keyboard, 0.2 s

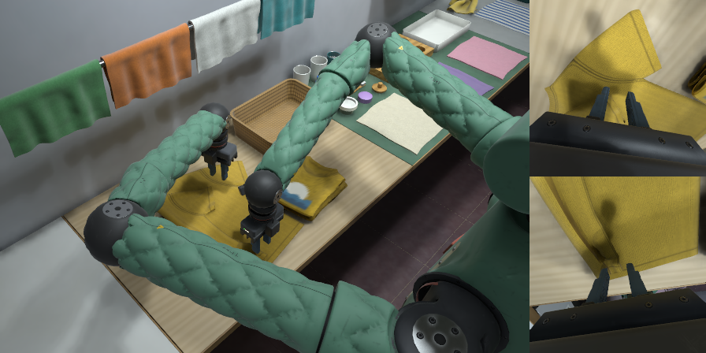R 8 972 708, -1 100 -1, 67 1 74, 32. L -122 970 964, 1 100 0, 89 -1 -46, 30. Base. Camera 1027, 1 71 70, 100 -2 0

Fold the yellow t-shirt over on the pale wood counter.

R> a3 f3 w5 k2 j2
